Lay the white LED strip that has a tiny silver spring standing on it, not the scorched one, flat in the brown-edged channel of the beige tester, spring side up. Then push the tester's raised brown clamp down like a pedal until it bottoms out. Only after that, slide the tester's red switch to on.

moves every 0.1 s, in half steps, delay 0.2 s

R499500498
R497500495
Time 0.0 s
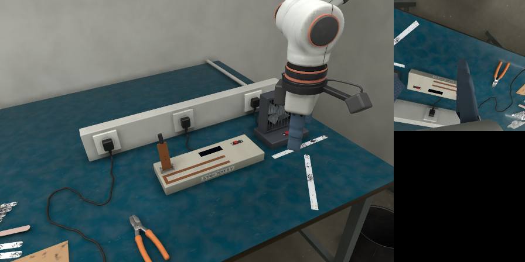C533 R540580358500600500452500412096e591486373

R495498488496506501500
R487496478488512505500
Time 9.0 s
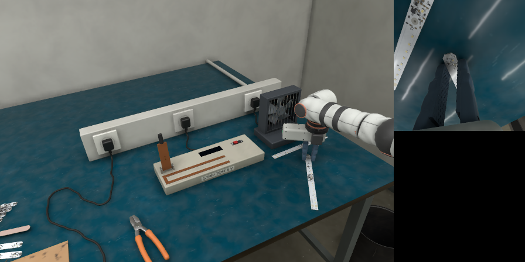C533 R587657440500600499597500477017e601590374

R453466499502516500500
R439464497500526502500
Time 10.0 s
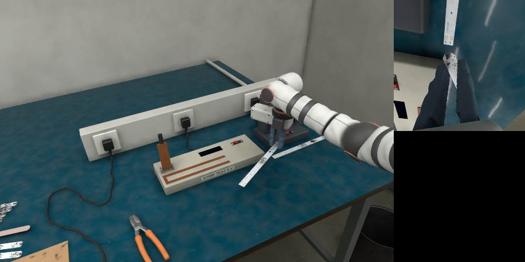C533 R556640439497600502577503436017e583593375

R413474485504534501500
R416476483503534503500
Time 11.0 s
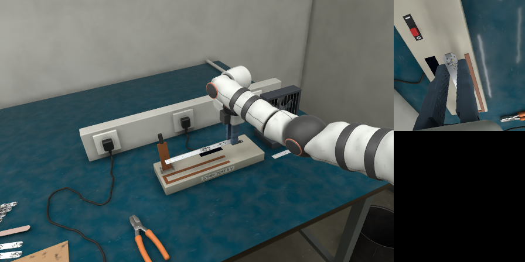C533 R520631435497600506540507409017e550582370

R503498497
R503502497e502504500
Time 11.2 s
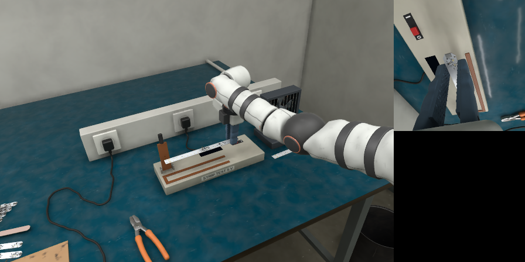C533 R519631435497600506540507409017e549581370

R503516497e500516500
R501532496e500530500
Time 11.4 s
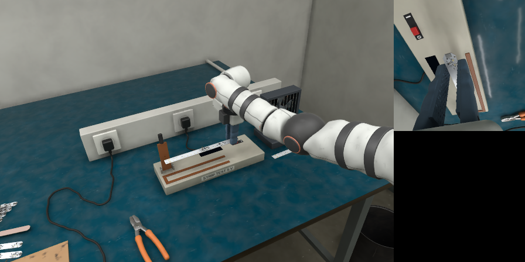C533 R520631435497600506540507409017e549582370

R501544496e500538500
R500544498e500538500
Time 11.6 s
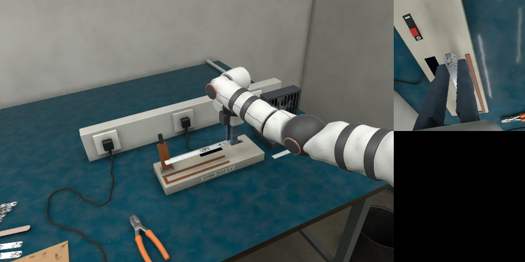C533 R520633435497600506540507409017e549583370

R500540498e500538502
R501534496e500540502
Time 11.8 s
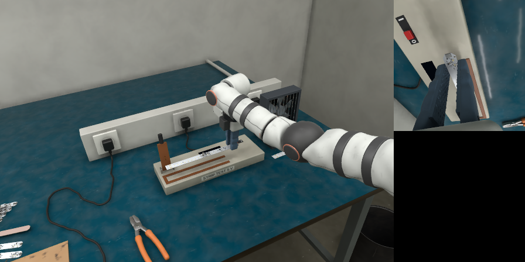C533 R520638435498600506540507409017e549587370

R501524496e501538502
hold
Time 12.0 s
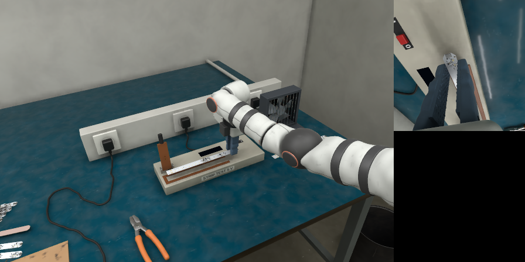C533 R520643435497600506540507409017e549592370

R503500497
hold
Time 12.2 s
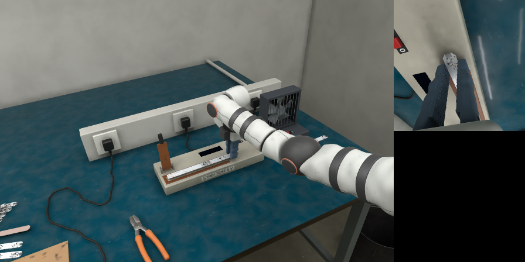C533 R520646435497600506540507409017e549596370

R501500496
hold
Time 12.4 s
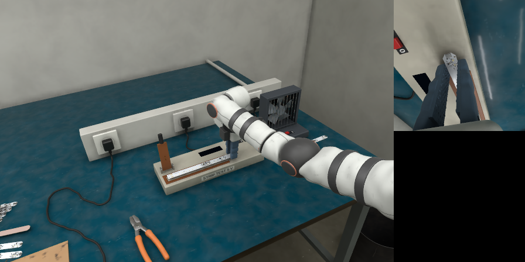C533 R520646435497600506540507409017e550597370

hold
R500500498
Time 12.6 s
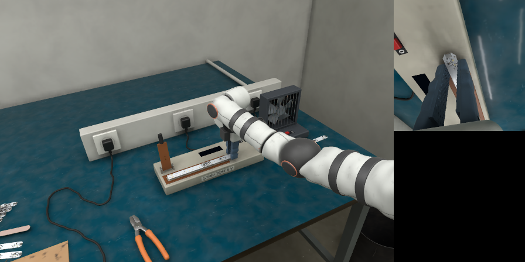C533 R520646435497600506540507409017e550597370

R500504498
R500506498
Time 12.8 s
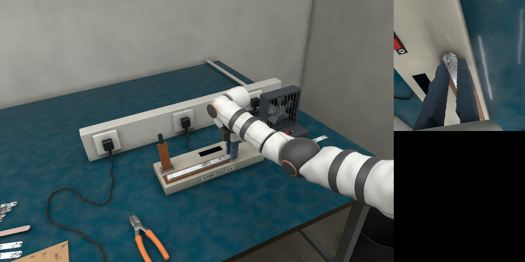C533 R520646435497600506540507409017e549597370

R500506498
R499504496
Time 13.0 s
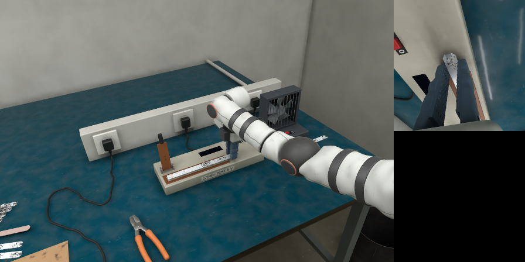C533 R520647435497600506540507409017e549596370

hold
R501500496500498500500
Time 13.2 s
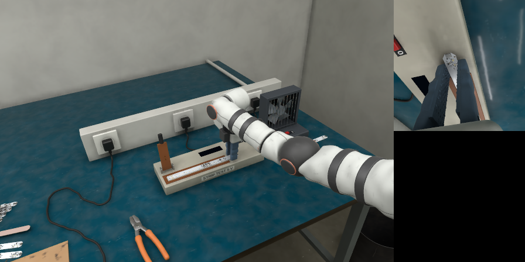C533 R520648436497600506540507409017e549596370

hold
R501498496
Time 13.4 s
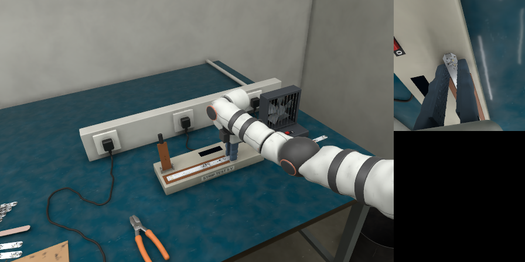C533 R519648435497600506540507409017e549596370

hold
R501498496500500500511
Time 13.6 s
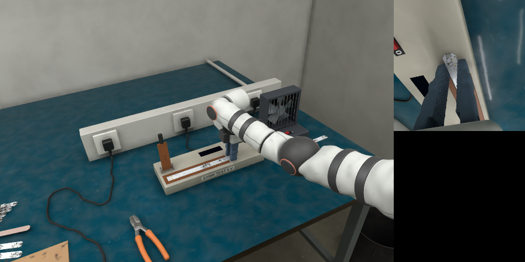C533 R519648435497600506541507409017e549596370

hold
hold
hold
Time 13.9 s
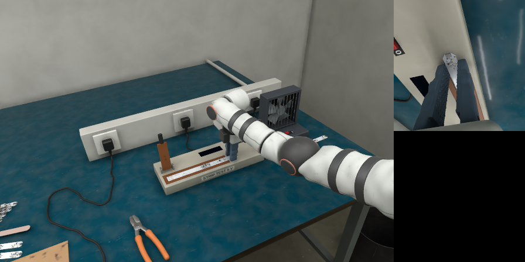C533 R519648435497600506541506409017e549596370

R501496496
R501486494
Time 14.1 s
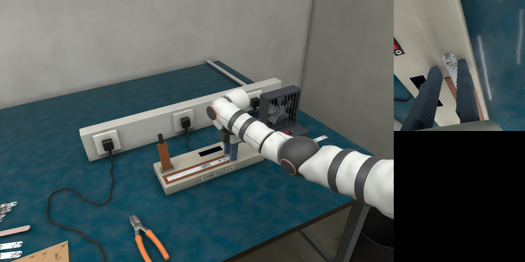C533 R519648435497600506541506409028e549596370

R499474494501500502500
R491466496502500509500
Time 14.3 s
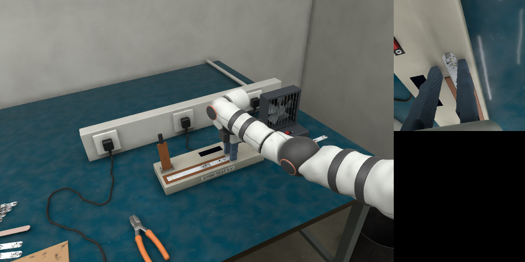C533 R519647435497600506541506409028e549596370

R478464499503500513500
R465470502505500522500
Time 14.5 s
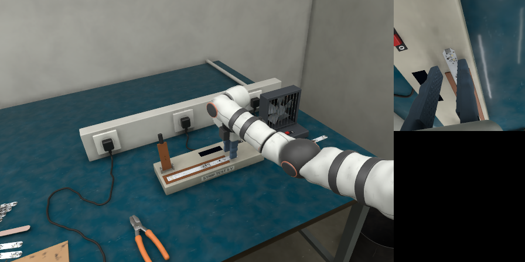C533 R519644435496600507541508409028e550597370

R454476501507500529500
R452482503509500531500
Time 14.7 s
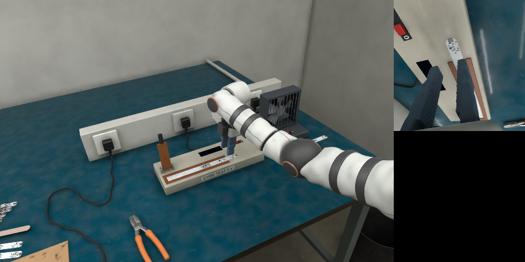C533 R515641435490599508540511409028e550598370

R450484502508500533500
R450484502506498534500
